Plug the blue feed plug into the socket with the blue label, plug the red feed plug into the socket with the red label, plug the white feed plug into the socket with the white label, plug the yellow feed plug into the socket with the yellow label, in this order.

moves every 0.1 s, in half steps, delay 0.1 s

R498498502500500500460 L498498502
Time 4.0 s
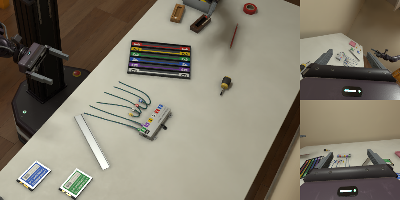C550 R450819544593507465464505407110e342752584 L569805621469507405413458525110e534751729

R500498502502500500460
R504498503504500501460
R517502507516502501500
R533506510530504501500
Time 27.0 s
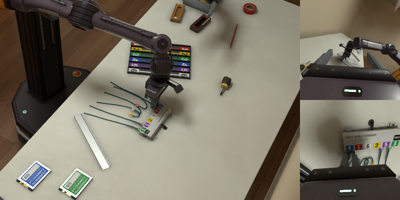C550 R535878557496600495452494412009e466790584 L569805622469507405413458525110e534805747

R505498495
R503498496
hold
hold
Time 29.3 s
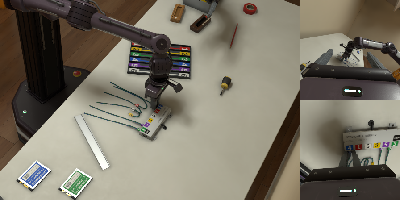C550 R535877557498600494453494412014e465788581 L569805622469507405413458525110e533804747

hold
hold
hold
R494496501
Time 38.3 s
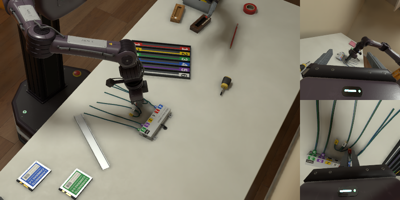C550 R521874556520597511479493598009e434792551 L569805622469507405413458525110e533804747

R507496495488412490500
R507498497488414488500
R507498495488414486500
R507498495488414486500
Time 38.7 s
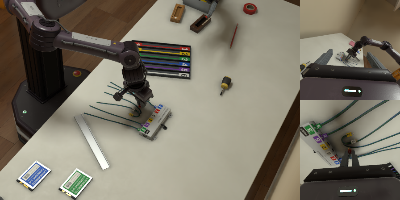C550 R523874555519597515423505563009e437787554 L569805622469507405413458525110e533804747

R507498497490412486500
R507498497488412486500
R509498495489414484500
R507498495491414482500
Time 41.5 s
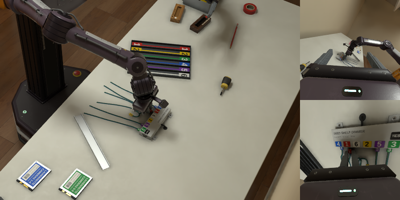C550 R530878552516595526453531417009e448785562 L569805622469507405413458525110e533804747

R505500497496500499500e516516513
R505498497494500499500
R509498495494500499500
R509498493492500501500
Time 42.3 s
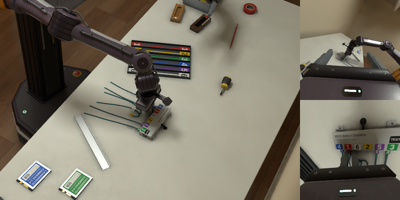C550 R531878552513597518454522414009e452786565 L569805622469507405413458525110e534804747

R505498497492500501500
R505498497492500501500
R505498497489500502500
hold
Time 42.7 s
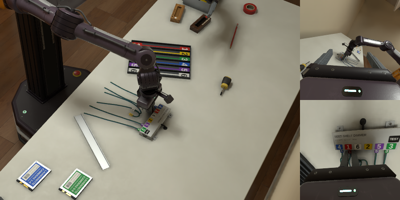C550 R531878552510599512453515413009e454786567 L569805622469507405413458525110e534804747

hold
hold
R505496495501500496500
R507496495
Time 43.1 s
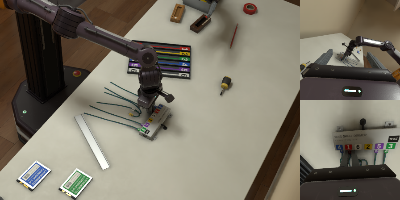C550 R531878552509599511453514413009e455786569 L569805622469507405413458525110e534804747

R509496493
R507496495
hold
hold
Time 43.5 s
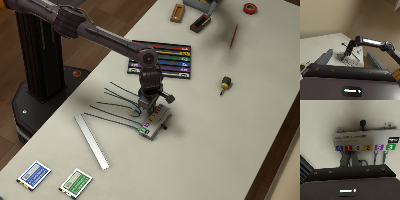C550 R532878551508599512453514413009e456787569 L569805622469507405413458525110e534804747

R505498497
R502498498
hold
hold
hold
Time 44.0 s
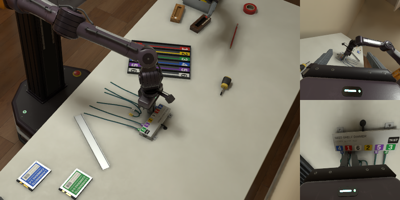C550 R532878551509599511453514413009e456787569 L569805622469507405413458525110e534804747

R498498500
R496498501
R496496501500500498500
hold
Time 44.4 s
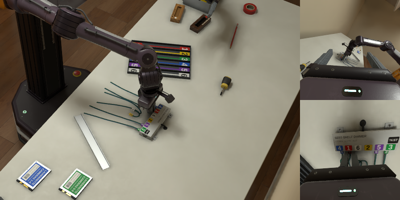C550 R532878551510599511453514413009e455786568 L570805622469507405413458525110e534804747

hold
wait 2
R496496501500500500510
R496496501500500500505
hold
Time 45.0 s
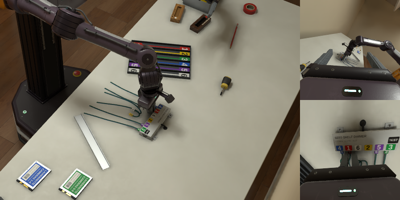C550 R532878551510599511453514413009e454786568 L569805621469507405413458525110e533804747

hold
hold
hold
hold
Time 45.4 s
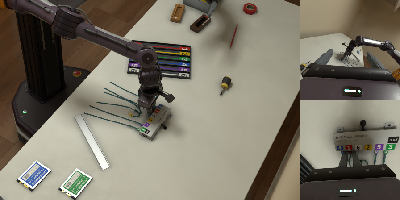C550 R532878552510599511453514413014e454786568 L569805622469507405413458525110e533804747

hold
hold
R496500501
hold
hold
R496500501
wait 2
R494494499
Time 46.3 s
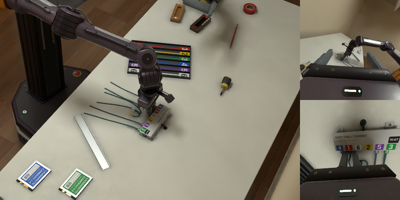C550 R532878552510599511453514413014e454786568 L569805622469507405413458525110e533804747

R494490499
R494484499
R494478499500502500500
R492478501500510498500
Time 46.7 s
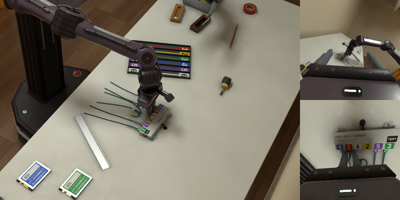C550 R532876551510599511453514413014e454785567 L569805622469507405413458525110e533804747

R487482502500520498500
R484484501500542498500
R480484501500566498500
R475488502501582494500
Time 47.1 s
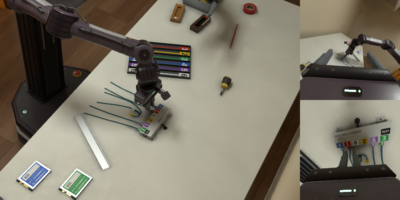C550 R530872551513599509438515423014e449782563 L569805622469507405413458525110e533804747

R473492502501588492500
R475496502506590491500
R477498502508592487500
R476500500509592483500e460518475
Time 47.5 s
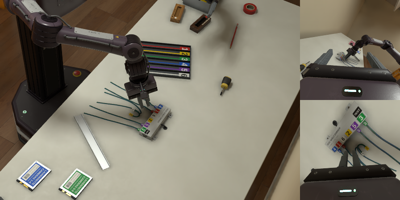C550 R525870552521598499405520477014e438785554 L569805622469507405413458525110e533804747

R476502500511590482500
R477502502516590480500
R477502502516590478500
R478504500518588477500
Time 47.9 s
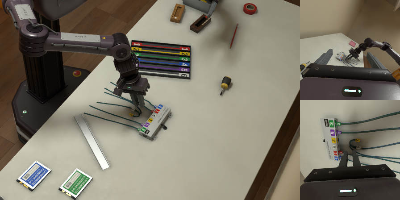C550 R520871552530595489417532545014e427790549 L569805622469507405413458525110e533805747

R482504501519584473500
R488502500519574475500e479518492
R494502501518562479500
R498500500511540484500
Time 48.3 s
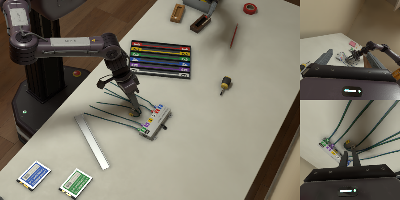C550 R517872552538590480467534588014e420795546 L569805621469507405413458525110e533805747

R498502500505520493500
hold
hold
R496498499500500498500
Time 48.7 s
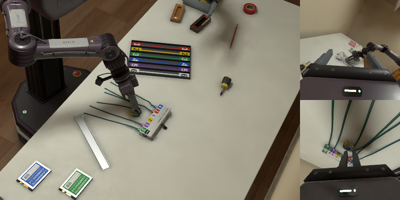C550 R517872552541588477487530594014e419797545 L569805622469507405413458525110e534805747

hold
hold
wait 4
R500498500
hold
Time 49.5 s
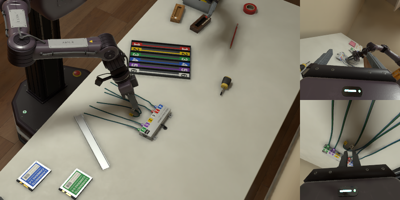C550 R517872552541588477488530594014e418797545 L569805622469507405413458525110e534805747

hold
hold
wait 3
R496500499506506499500
R496500499512512500500
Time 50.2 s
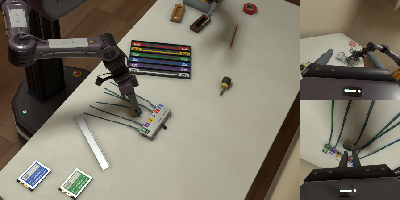C550 R517872552541588477488530595014e419797545 L569805622469507405413458525110e533805747

R494502499520520499500
R494504499529530497500
R494506497535536498500
R494504497536538500500
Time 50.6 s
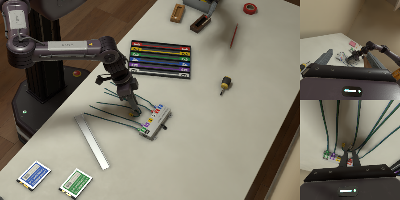C550 R517873552539591486507512599014e418799545 L569805622469507405413458525110e533805747

R492504497538540501500
R494506497538540503500
R494506497534538504500
R494506499530534505500e508508503
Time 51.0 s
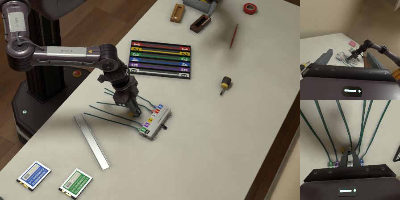C550 R516874551536593502536484592014e417803545 L569805622469507405413458525110e534805747

R496508499522524504500
R500508500514514502500
R500508502506506501500
R502508502502502500500
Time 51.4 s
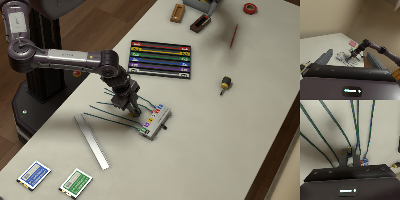C550 R516876550534594510551473581014e418804546 L569805622469507405413458525110e533804747

hold
R500502500
R498500500
hold
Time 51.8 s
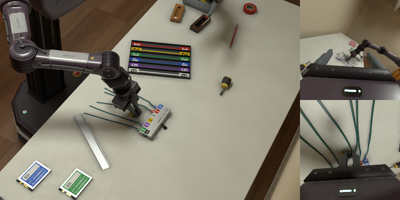C550 R516877551534594510552473581014e419805546 L569805622469507405413458525110e533804747

hold
hold
hold
hold
R498500500500500500486
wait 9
R496496501
R496492501
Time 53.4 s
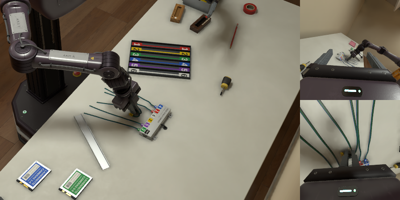C550 R516877551534594510552473581009e419805546 L569805622469507405413458525110e533804747

R498488500
R498486500498498500500
R498484500496488499500
R498486500494474499500
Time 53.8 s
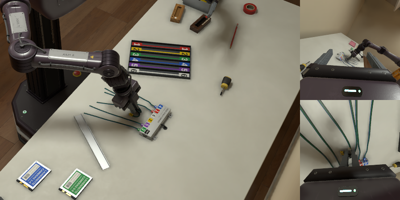C550 R516875551534594510551473582009e419804546 L569805622469507405413458525110e533804747

R498490500488454498500
R500494500485438495500
R502498498483426495500e523478508
R504498499481418493500 Le503504494
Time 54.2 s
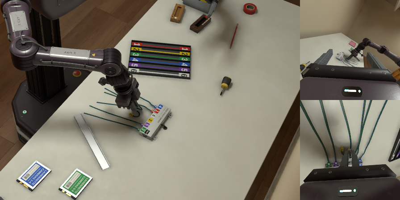C550 R517873551532594513521480596009e421802546 L569805622469507405413458525110e533804747

R504498499481414491500e529478507
R504498499482414489500
R507494495482414487500
R507498497482414487500
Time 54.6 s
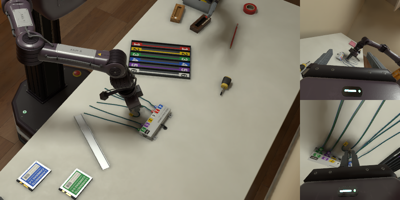C550 R518873550528594519458494590009e426797548 L569805622469507405413458525110e533804747

R509498495484414485500
R509498495484414485500e541478521
R509500497485414483500e541476523
R509498497487414482500e539478523
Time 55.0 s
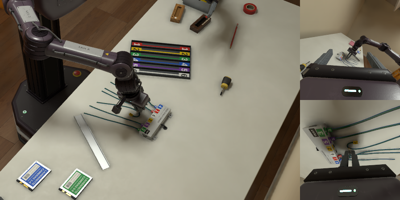C550 R521873549523594524411510545009e433792551 L569805621469507405413458525110e533804747

R507498497489414480500
R507498497489414480500
R509498497490416478500
R509498497490416476500
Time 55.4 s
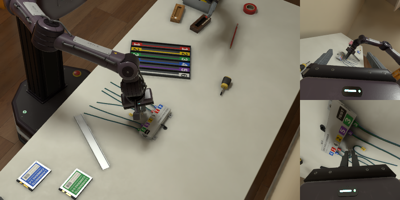C550 R523873549519594530405525480009e440788556 L569805622469507405413458525110e533804747

R507502497492422476500
R505506497494430479500
R502508498497448483500
R502510500498468489500
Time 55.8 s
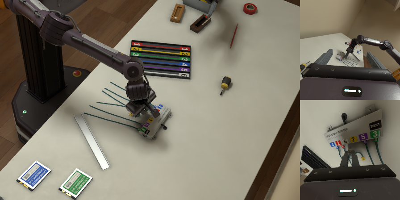C550 R525874548515593534439536430009e446786560 L569805622469507405413458525110e533804747

R500510500499484494500
R500510500
R498508500
hold
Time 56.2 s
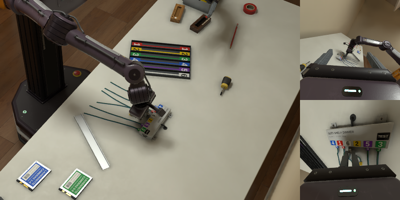C550 R526876548515592536453539421009e449787562 L569805622469507405413458525110e533804747

hold
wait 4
R494500501
hold
hold
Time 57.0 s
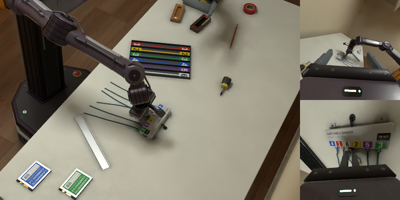C550 R526877548515592536452539421009e448788562 L569805622469507405413458525110e533804747

R496498501500498500500
hold
hold
hold
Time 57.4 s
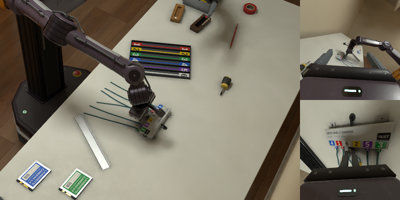C550 R526877548514592536453538421009e449788562 L569805622469507405413458525110e533804747

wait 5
R500500498
R505500497502500498500
R505500497
R505498497498500500500
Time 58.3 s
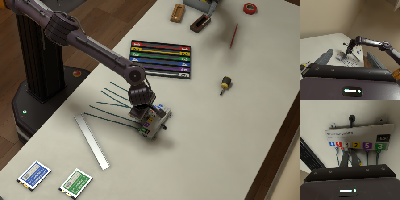C550 R527877547514592537453539421009e450789563 L569805622469507405413458525110e533804747

R505498497494500499500
R507500495490500496500
R509500493487500496500
R509500493485500495500
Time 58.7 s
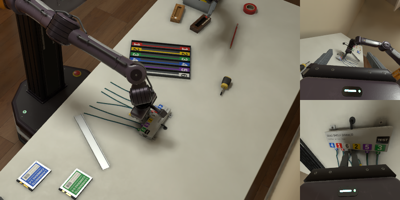C550 R527877547514593534453536420009e451789564 L569805622469507405413458525110e533804747

R507500493487500496500 L498500498
R507500495489500496500
R505500495488500498500e505506505
R503500496490500500500
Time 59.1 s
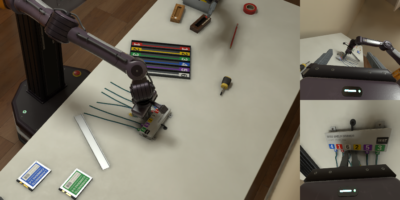C550 R528878546515596525454529416009e450786563 L569805622469507405413458525110e534805747

hold
R505498497496502499500
L498498500
hold
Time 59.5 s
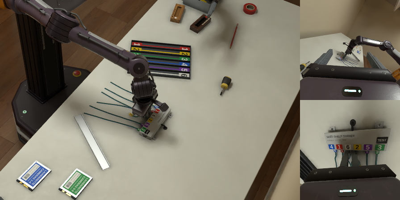C550 R528878546513597521453525415009e451787564 L569805622469507405413458525110e534804747

hold
R505498495501500496500
R507498495
R509498493501500496500
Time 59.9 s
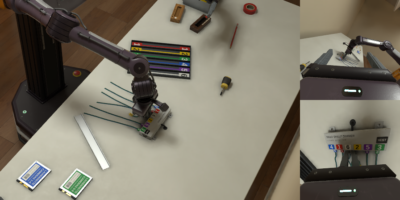C550 R528878546513597521453525415009e451787564 L569805622469507405413458525110e534804747

R511498494
hold
hold
R505498497
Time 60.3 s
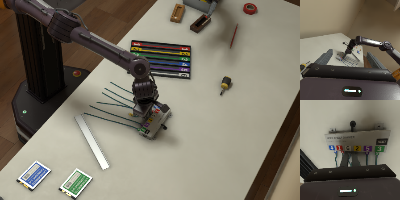C550 R529878546513597523453526416009e452788565 L569805622469507405413458525110e534804747

R502500498
R500498498
hold
hold
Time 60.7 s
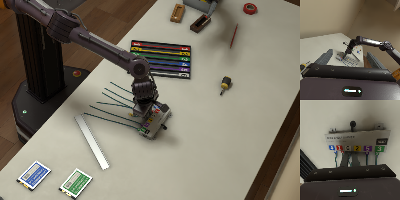C550 R529878546514596522453526415009e451787564 L569805622469507405413458525110e534804747

hold
R498498500
R498500502
R496498501
hold
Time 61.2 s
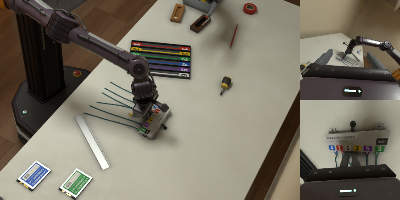C550 R529878546515597522454526415009e450787563 L569805622469507405413458525110e534804747

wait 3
R496498501500500500510
R496498501500500500505
hold
hold
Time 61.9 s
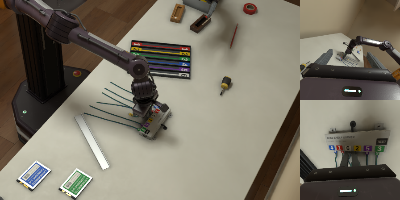C550 R529878546514596522454526415010e450787563 L569805621469507405413458525110e533804747

hold
hold
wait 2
R496496501
R496492499
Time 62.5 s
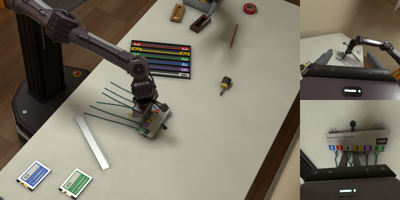C550 R529878546514596522453526415014e450787563 L569805622469507405413458525110e533804747

R494486497
R494480499500502500500
R492478501500508500500
R488480500498518502500
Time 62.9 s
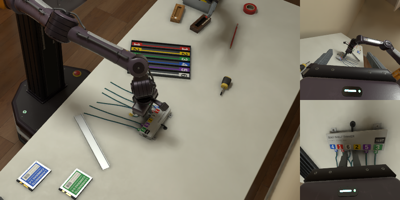C550 R529875545515597522453526416014e449785563 L569805622469507405413458525110e533804747

R482482499497538504500
R480484501499560504500
R478488500500576502500
R475492502500584500500
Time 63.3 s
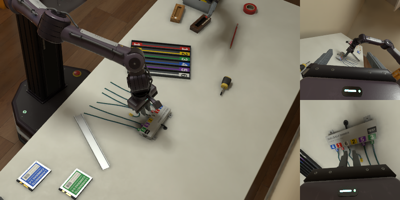C550 R526871545518597516430524432014e442782558 L569805622469507405413458525110e533804747

R475496502502586498500
R475498502503588494500
R477500502506588491500
R476500500508586489500
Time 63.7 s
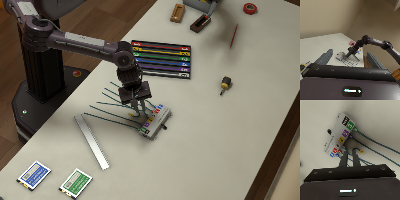C550 R521870546526597502404526489014e430786550 L569805622469507405413458525110e533804747

R476502500511586486500e466520484
R477504502511586484500e471514489
R479504503512584480500
R482502501512582478500
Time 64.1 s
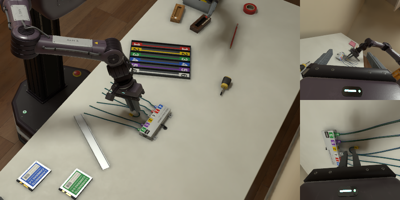C550 R516871546533594489421534552014e421790546 L569805621469507405413458525110e533804747

R488502500512574478500
R494504501512560480500
R496502499509538485500
R498500500505518493500
